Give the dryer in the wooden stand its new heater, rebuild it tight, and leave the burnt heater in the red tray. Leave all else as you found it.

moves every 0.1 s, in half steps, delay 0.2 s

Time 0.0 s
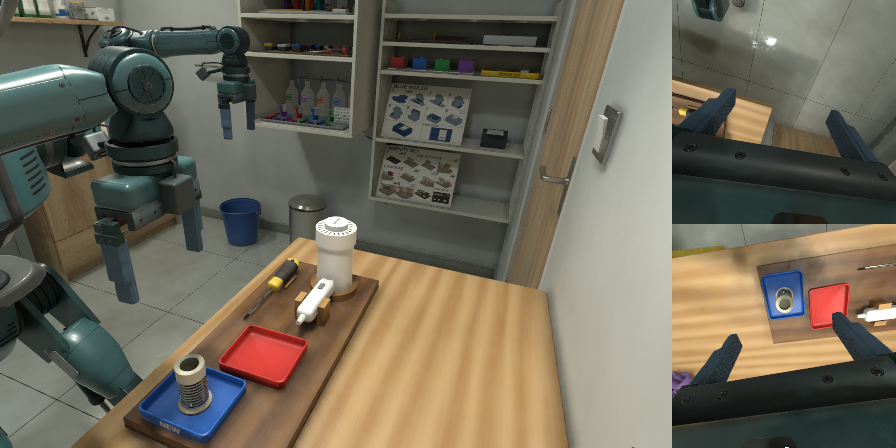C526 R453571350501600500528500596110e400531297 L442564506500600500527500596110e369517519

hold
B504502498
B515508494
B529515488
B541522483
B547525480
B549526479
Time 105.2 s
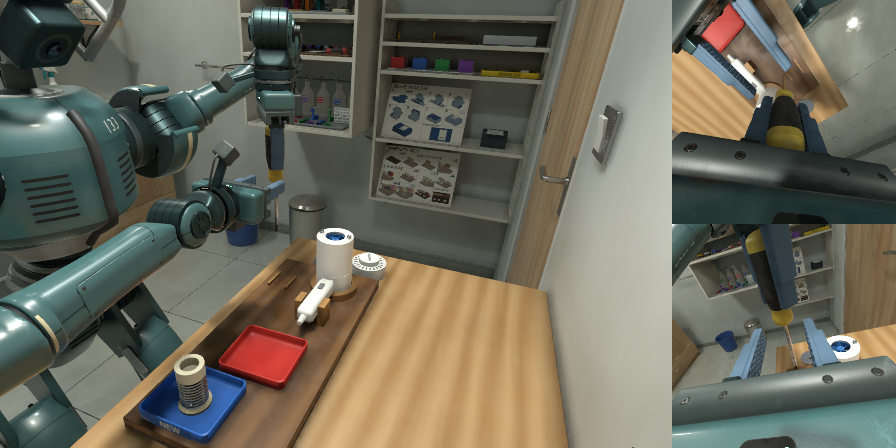C526 R474563413536506593593500464046e424567293 L478557419499600501489499599028e472519492

L500498500500540500500
L500500500500518500500
hold
L500500500
hold
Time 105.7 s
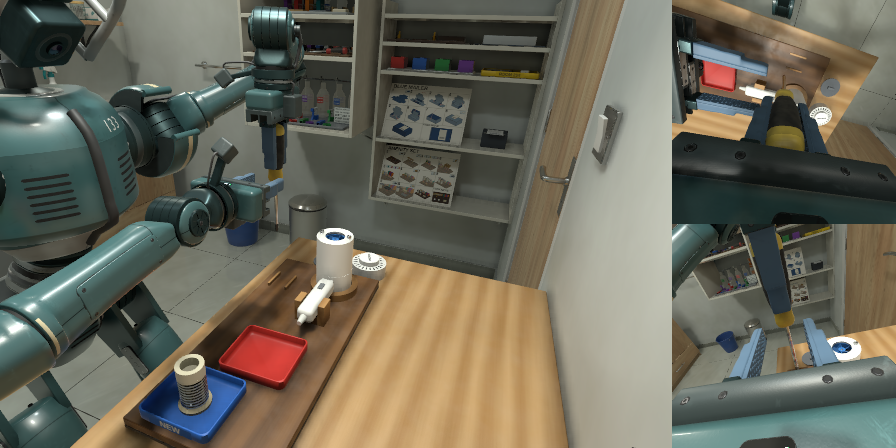C526 R474563413536506593593500464046e424567293 L478557419500600500531500595028e473521492

hold
R505500510501500498497
R508502520501500498496
R509504527
R511502528
R511502528
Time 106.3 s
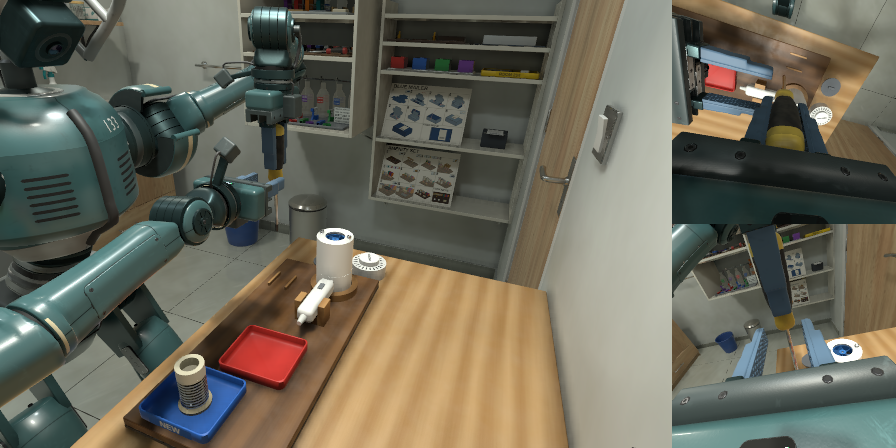C526 R475563417536506593593500464042e426571296 L478557419500600500531500595028e473521492

R511502523
R506500513
R500500504500500500497
hold
R500500500499500502472
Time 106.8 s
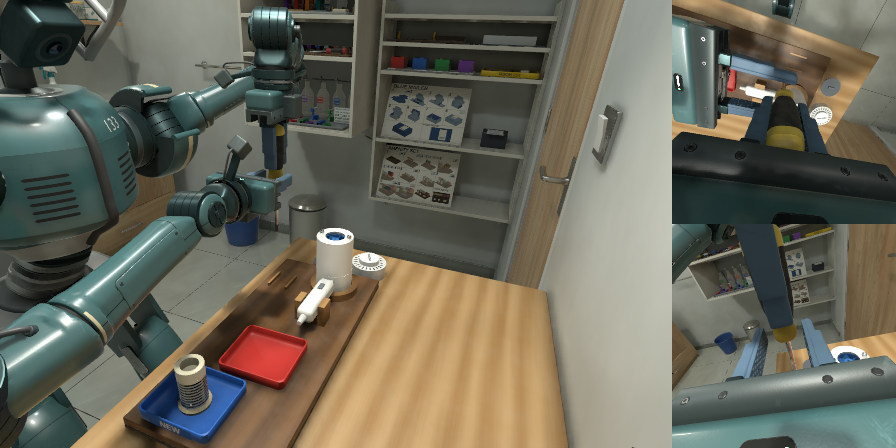C526 R477563421536506593593500464042e429574301 L478557419500600500531500595028e473521492

hold
R500500500500500500500
hold
hold
hold
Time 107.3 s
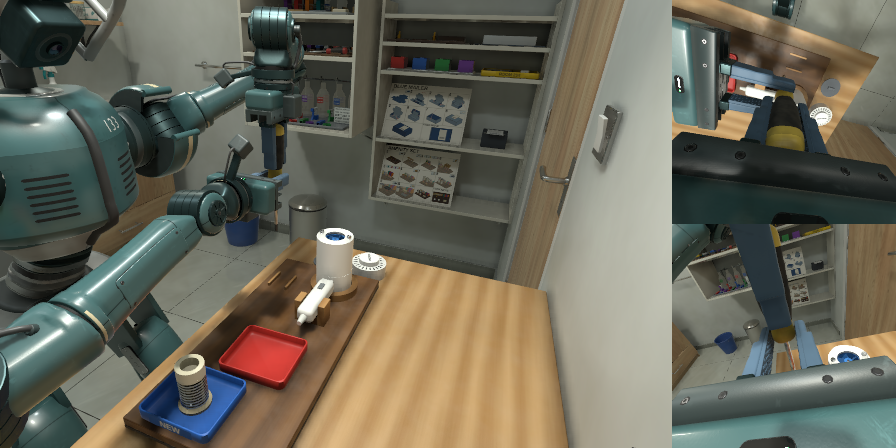C526 R478564421536506593593500464026e429573301 L478557419500600500531500595028e473521492

L502500501500500500517
hold
hold
L500500500
hold
hold
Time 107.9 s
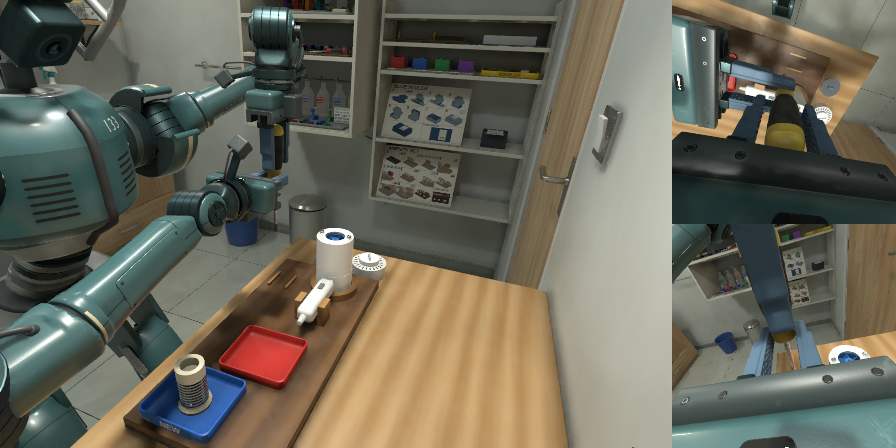C526 R477564421536506593593500464026e429574301 L478557419500600500531500595045e473521492

L500490500
L500472500
L501444498500504500500
L501414498500508500500
L504406500500530500506e483454481
L512422502500564500500e477452487
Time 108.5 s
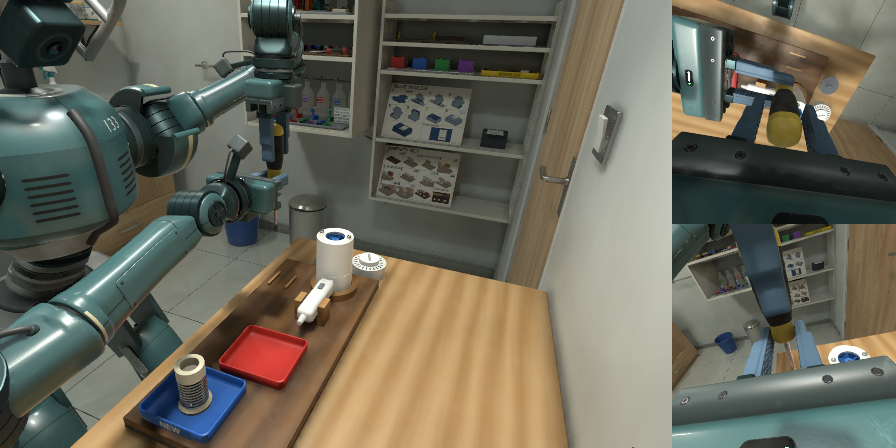C526 R477564421536506593593500464026e429574301 L478549419499600500533500594045e472517489

L534450506500590500521e490476488
L564480511498602499500e513508488
R502506501496500500500 L586498515498604499522e521522489
R501522503485500505500 L592506517500602500500e517516489
R499538504472500511500 L590510516501602498512e511506487
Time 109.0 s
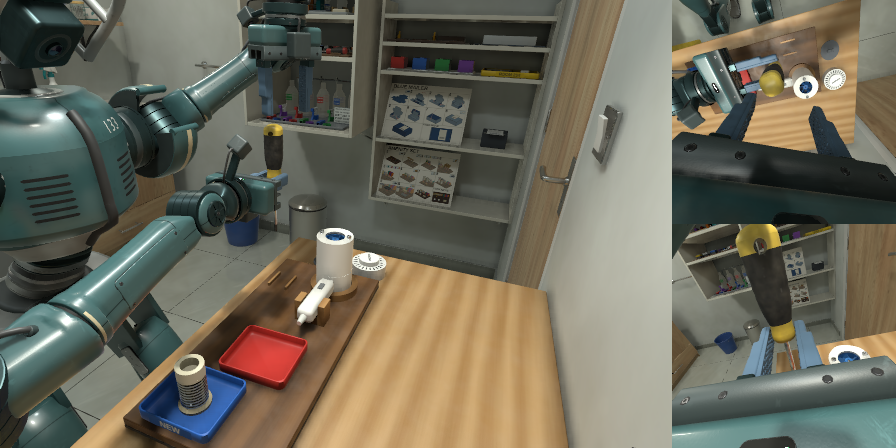C526 R477564421536506593593500464026e429573301 L488534421499600500586501552071e472513486

R497562503455500518500 L568534512499606497500e499498502
R497588503435500525500 L544566508498612499500e499512515
R495600502426500528500 L521596506498618499500e508538524
R494600498425500530500 L506618502498618499500e515558529
R493600495422500531500 L500628500499620497500e512562532
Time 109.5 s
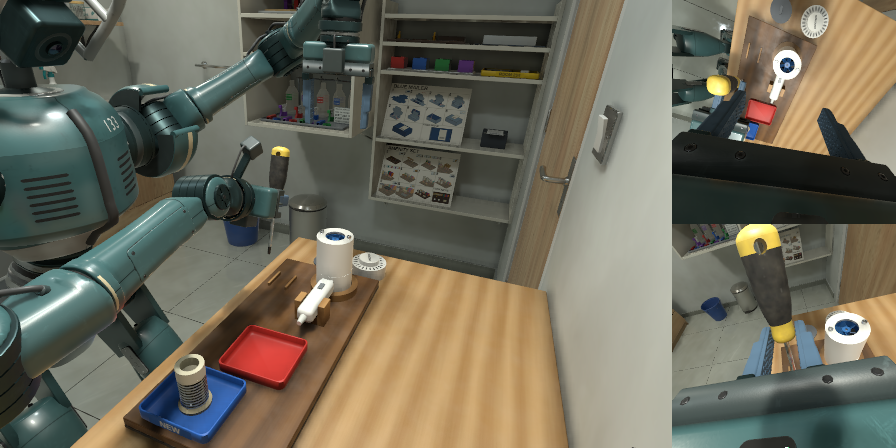C526 R477580422532547582593500464026e437558307 L506544424499600500590501457088e474517487

R492596493423500529500 L497626501498618499500e509560527
R492594493425500530500 L497620501498616499500e509558521
R492590493428500529500 L498608499498612499500e508550514
R492578493438500524500 L498578499498590499500e506536507
R494564493453500519500 L498546499498564499500e502520505
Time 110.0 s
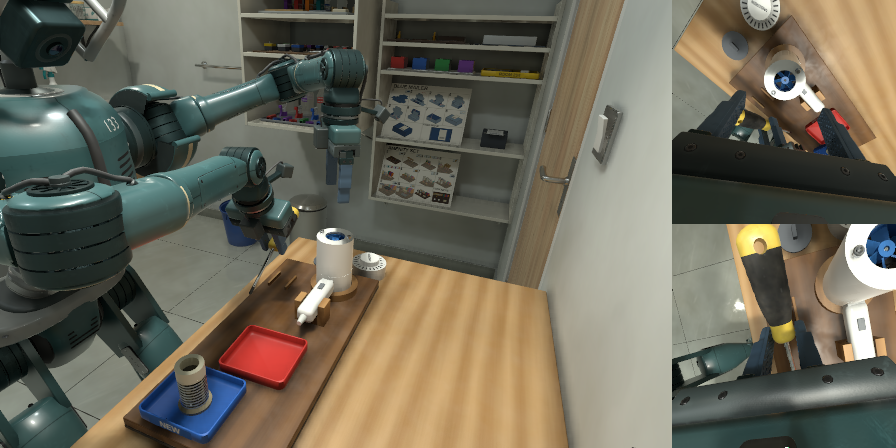C526 R475606421511595529593501463026e447546337 L506578424499600500504500400088e477533493

R497552497473500509500 L499516497498534499500
R498546499
R501534498 L500500500
R501522498
R500512500
